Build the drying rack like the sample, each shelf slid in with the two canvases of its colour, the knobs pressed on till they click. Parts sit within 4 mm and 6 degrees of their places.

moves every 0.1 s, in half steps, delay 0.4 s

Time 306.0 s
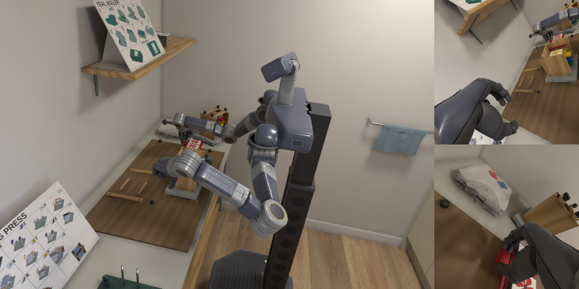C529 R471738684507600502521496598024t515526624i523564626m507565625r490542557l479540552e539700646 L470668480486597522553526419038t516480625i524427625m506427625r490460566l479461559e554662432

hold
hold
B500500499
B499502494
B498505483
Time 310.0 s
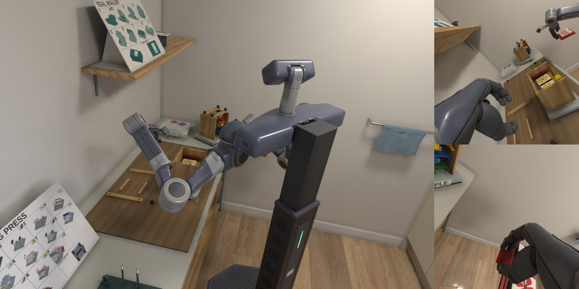C529 R576729677507600500542497591024t515526624i523564626m507565625r490543556l478542551e616712610 L445668543503597526490526404038t516480625i524427625m506427625r490460566l479461559e480662452

R481480450500452500500e510512463
R481482450500450500500e508512467
R481480450498450501500
R481480450498452501500
R481480450500452500500
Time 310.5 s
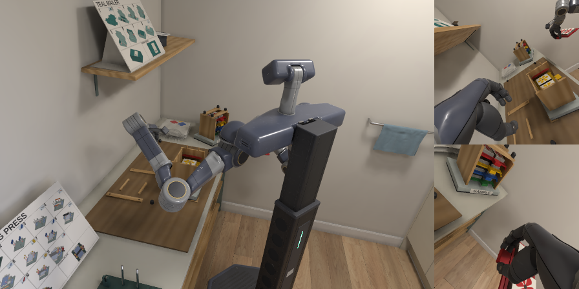C529 R570724663507600503497497600024t515526624i523564626m507565625r490543556l478542551e621717599 L445668543503597526490526404038t516480625i524427625m506427625r490460566l479461559e480662452

R481480450500450500500
R481480450500450500500
R482482449500450500500
R482482449500450500500
R481482450500452500500e510496507
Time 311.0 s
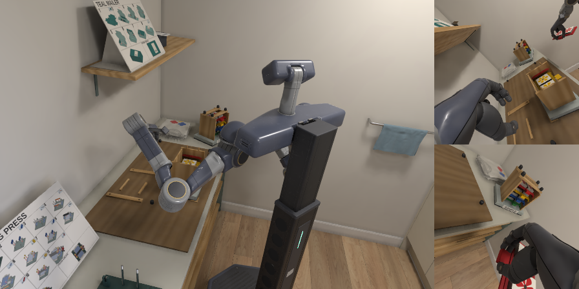C529 R563719648504600506448497585024t515526624i523564626m507565625r490543556l478542551e622720590 L445668543503597526490526404038t516480625i524427625m506427625r490460566l479461559e480662452

R482482451501452502500e513494515
R482482451501452502500
R481482450500452500500
R481482450500450500500
R482484451501450502500
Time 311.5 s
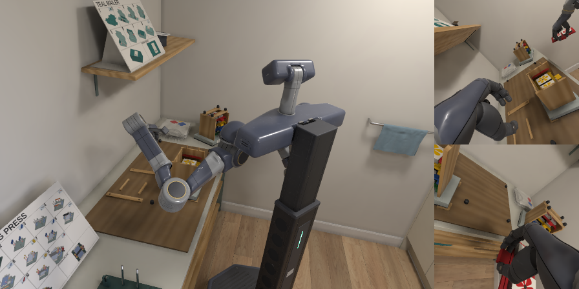C529 R558714636501600507417497556024t515526624i523564626m507565625r490543556l478542551e623720589 L445668543503597526490526404038t516480625i524427625m506427625r490460566l479461559e480662452

R484486450501452502500
R482486449501452502500
R481488450501450502500
R481490450501450502500
R482490451501452502500e497482540
